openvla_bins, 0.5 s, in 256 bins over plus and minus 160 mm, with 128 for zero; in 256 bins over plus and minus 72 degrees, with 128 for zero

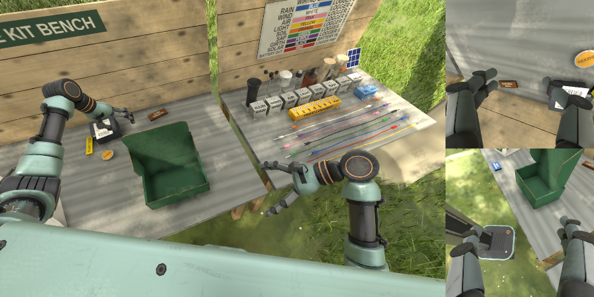R 136 119 536, -74 35 57, 4 -83 56, 126, tips 0 -74 146, 12 74 146, -12 73 147. L -431 -105 753, 23 28 93, -90 43 9, 74, tips 0 47 146, 12 -45 147, -12 -45 147. Base. Head 7 56. Camera 761, 0 -56 -83

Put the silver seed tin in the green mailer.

128 128 128 128 128 128 255 128 128 128 128 128 128 128 128 128 50 177 165 123 107 126 151 128 128 128 128 128 128 128 128 128 128 128 128 128 128
